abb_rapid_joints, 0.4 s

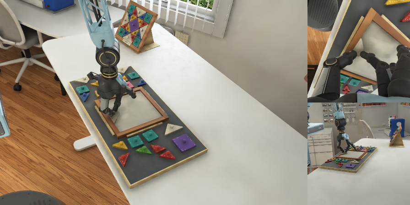R joints -5 35 -4 132 25 10 -54, 541 15 67, 6 3 -100, 85 52 6, 8, tips 0 -17 176, 30 111 167, 0 14 179, -30 111 167. Torso joints 621. Base. Camera 229 -751 822, 42 63 -65, 87 -49 8
MoveAbsJ [-4.8,35.2,-4.5,132.4,24.8,10.0,-54.2], vmax, fine, tool0;
g_MoveTo 7.9;
Set_thumb [0.0,-17.3,176.2];
Set_index [30.3,111.3,167.1];
Set_middle [0.0,14.0,178.8];
Set_ring [-30.3,111.3,167.1];
Set_torso [621.2];
Set_base [0.0,0.0,0.0];

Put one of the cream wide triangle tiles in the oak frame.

MoveAbsJ [-4.9,35.1,-4.5,132.4,24.8,10.1,-54.2], vmax, fine, tool0;
g_MoveTo 9.8;
Set_thumb [0.0,-18.2,176.2];
Set_index [30.3,111.0,167.3];
Set_middle [0.0,14.9,178.8];
Set_ring [-30.3,111.0,167.3];
Set_base [-0.1,0.0,0.0];
